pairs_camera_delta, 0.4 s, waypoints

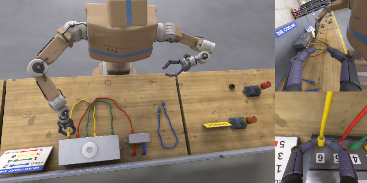R -447 274 1289, -7 73 68, 98 -6 17, 15, tips 0 -16 146, 0 16 146. L 174 -126 1203, -94 34 1, -29 -83 48, 30, tips 0 24 146, 0 -23 147. Base. Camera 1426, 14 -31 -94

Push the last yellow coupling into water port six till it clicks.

R: position x=+1 y=+10 z=-4 rotation rx=+0.1 ry=+0.0 rz=+0.2 grip=-14 thumb thumb_x=+0 thumb_y=+12 thumb_z=-5 index index_x=+0 index_y=-19 index_z=-8 | L: position x=+0 y=+0 z=+0 grip=+1 thumb thumb_x=+0 thumb_y=+0 thumb_z=+0 index index_x=+0 index_y=+0 index_z=+0 | base forward=+0 left=+0 turn_left=+0.0
